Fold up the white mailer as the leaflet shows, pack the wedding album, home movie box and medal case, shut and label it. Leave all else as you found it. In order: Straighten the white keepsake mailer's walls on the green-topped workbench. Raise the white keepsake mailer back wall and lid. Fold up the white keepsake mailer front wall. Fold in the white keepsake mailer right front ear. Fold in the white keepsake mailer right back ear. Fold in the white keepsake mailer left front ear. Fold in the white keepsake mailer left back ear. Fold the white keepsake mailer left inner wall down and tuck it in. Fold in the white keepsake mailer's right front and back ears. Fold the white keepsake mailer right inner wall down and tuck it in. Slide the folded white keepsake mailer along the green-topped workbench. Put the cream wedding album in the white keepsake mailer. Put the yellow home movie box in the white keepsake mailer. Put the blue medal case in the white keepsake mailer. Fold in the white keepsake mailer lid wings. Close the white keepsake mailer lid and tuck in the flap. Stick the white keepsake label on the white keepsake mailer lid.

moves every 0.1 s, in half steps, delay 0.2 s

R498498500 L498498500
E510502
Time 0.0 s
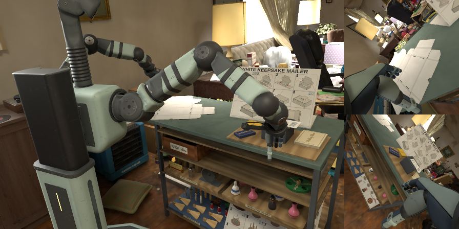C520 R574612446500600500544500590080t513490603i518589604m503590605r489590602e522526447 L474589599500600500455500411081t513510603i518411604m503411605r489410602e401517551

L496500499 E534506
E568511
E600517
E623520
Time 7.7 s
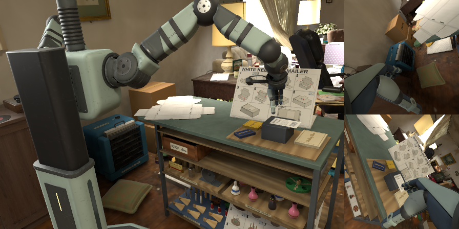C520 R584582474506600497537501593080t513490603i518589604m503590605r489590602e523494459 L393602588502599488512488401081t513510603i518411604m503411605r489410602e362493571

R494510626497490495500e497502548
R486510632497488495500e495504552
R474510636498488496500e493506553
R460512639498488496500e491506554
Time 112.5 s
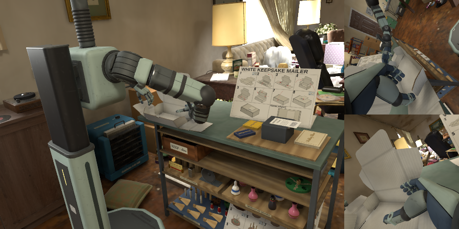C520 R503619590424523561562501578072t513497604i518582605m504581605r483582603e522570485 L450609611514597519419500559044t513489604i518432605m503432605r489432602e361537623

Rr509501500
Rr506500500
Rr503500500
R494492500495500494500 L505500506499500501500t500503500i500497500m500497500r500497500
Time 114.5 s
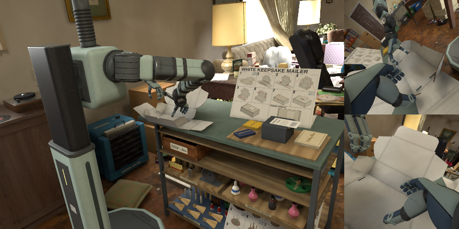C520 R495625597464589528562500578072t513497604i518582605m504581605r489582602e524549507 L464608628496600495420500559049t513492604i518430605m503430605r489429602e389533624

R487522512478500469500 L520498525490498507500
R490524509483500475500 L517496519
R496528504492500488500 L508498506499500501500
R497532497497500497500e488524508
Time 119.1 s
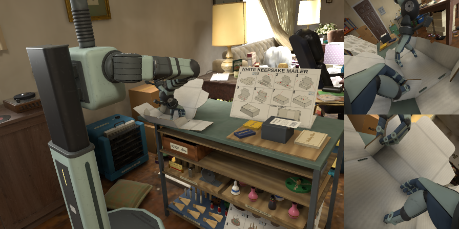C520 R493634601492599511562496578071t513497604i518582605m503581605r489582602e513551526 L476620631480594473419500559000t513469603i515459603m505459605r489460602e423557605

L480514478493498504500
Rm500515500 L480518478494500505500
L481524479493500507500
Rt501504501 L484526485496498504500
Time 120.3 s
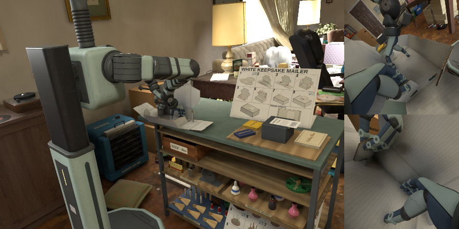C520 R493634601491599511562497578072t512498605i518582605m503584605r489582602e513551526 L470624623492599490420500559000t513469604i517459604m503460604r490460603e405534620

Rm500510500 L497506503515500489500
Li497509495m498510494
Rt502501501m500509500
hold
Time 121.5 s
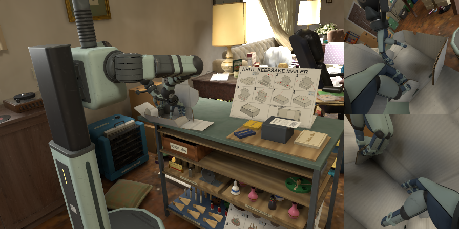C520 R494626598488599510562500578080t514490603i518589604m504601603r489590602e517545522 L470625625504600505419500559000t514469604i519459603m505460605r490461602e399529622

R538464458520500528500t498494496
R536476465521502529500t500497498m500500498 L501500499
R530486470518504529500t501499499
R527492476517506531500
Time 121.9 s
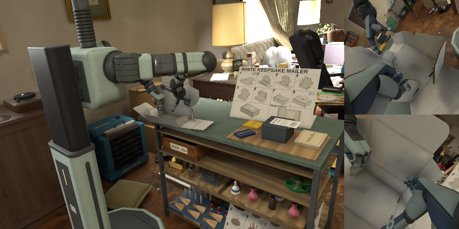C520 R500613589472593522562500578080t512477596i518601597m503602598r489602595e527541501 L469625624504600506419500559000t514469604i519458603m505460605r490462602e399529622

R524498481517506531500
R524502484517508531500
R521504487514508531500
R519508488514510531500
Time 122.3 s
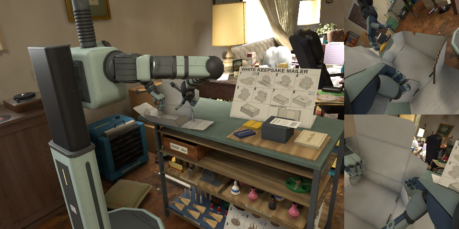C520 R506610584453581535565504576080t513477596i518602596m504603597r489603595e530544485 L470625624504600506419500559000t514469604i519458603m505460605r490462602e399529622

R518510490514510531500
R516512491514510531500
R509508495509506522500
hold
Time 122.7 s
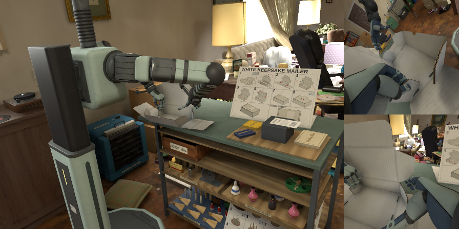C520 R509611582441567545568511573080t513477596i518602596m504602597r489603595e529548477 L470625624504600506419500559000t515469604i519458603m505460605r490462602e399529622

hold
hold
hold
hold
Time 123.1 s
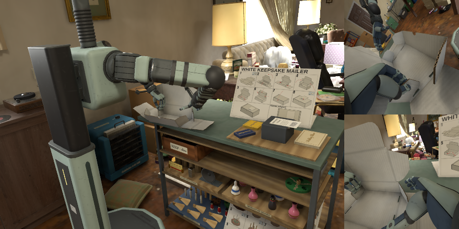C520 R511612581435556551569515571080t513477596i518602596m504602597r489603595e529550476 L470625624504600506419500559000t515469604i519458604m505460605r490462602e399529622

R497500500
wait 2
R502506514500498500500
R506514527500496500500
R503522527501494501500
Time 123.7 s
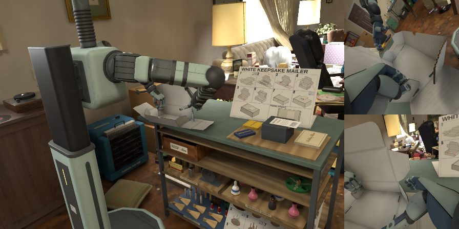C520 R511613582435557550568515571080t513477596i518602596m504602597r489603595e529551476 L470625624504600506419500559000t515469604i519458604m505460605r490462602e399529621

R499526517
R484518503503500500500e494522508
R469506498
R463500501501500499500
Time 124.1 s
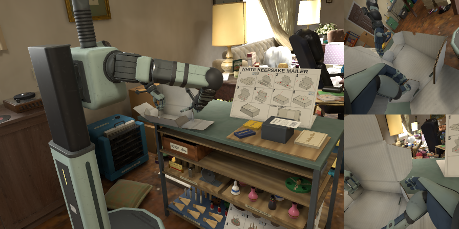C520 R512617587433556549566516573080t513477596i518602596m504602597r489603595e528553482 L470625624504600506419500559000t515469604i519458604m505460605r490462602e399529621

R465500509501500499500 Lt501477489m499510493r500503498
R478500509501500499500
R490500504
Li497511495m500508495r501503498
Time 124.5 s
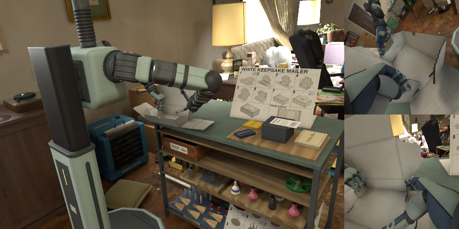C520 R504618588433555550566514573080t513477596i518602596m503603597r489603595e528556483 L470625624504600506419500559000t515469604i519458604m504460604r490462602e399529621

hold
hold
R497500503495496494500
R497504505488494487500
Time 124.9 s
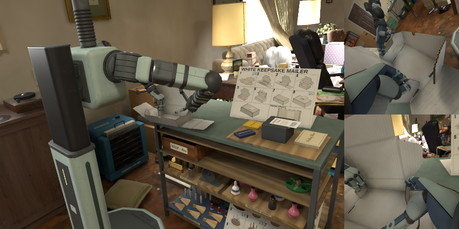C520 R504618588433555550567514573080t513477596i518602596m503603597r489603595e528556483 L470625624504600506419500559000t515469604i520458604m505460604r490463601e399529622

R497510505m500500501 Lm500509494r500502499
R499514501
R499512499499500499500i499500501 Lm500508495
Ri497500501 Lm501506496
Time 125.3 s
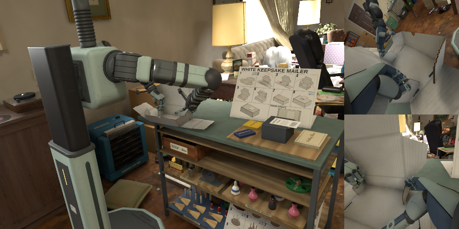C520 R504619589436562545566514574080t513477596i520602596m503603597r489603595e528554486 L470625624504600506419500559000t515469604i521459604m503461604r490463601e399529622

hold
Ri495499500m500500499
hold
Ri494499500 Lt500477489i496512494m502506497r501503499
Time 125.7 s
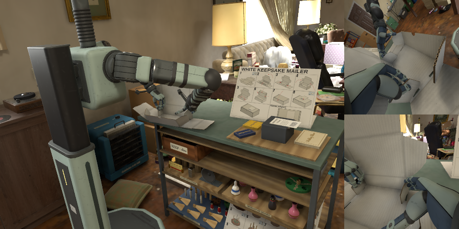C520 R504620589437562546566512574080t513477596i521603596m503603598r489603595e528555486 L470625624504600506419500559000t515469604i521459604m502461604r490463601e399529621

hold
R500512497496498504500i493499500
R501514499493496507500i493498500 Lt500477490i499513493m501508495
R500516497491498505500i492498501
hold
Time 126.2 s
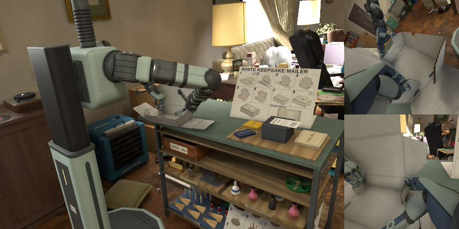C520 R504620589437562546566512575080t513477596i521603596m503603597r489603595e528555487 L470625624504600506419500559000t514469603i517458604m504460604r490463602e399529621

Ri491499501
Ri490498500
hold
Ri489498500 Lt499484493i498508496m501505497r500501499
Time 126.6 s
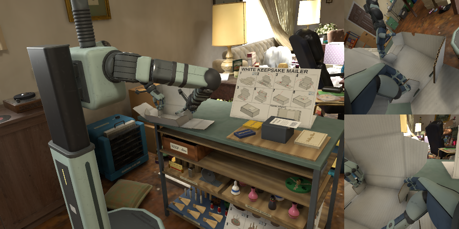C520 R504620589435562545564513575080t513477596i522602596m503603597r489603595e528555487 L470624624504600506419500559000t514469604i518458604m502461604r490463602e399529621

Ri488498500 Lt500496499i499502499m500501499r500501500
Lt500501500i501500500m500499500r500499500
Ri487498500 Li501500500
Ri487498500 Lt500501500i501499500m500499500r500499500
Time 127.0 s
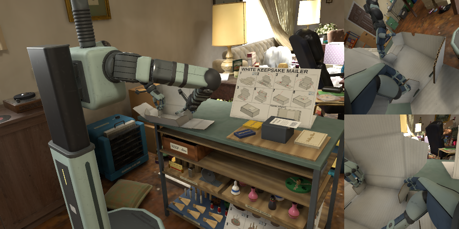C520 R504620590435562545564513575080t513477596i521602596m503603597r489603595e528555487 L469624624504600506419500559000t514469604i517458604m502461604r490462602e399529621

R500516494i486498500 Lm500499500r500498500
Ri486497500 Lt500503500i500496500m500496500r500496500
Lt499507499i500491500m500490500r500490500
Ri487494501 Lt499511500i500488501m500487501r500486501
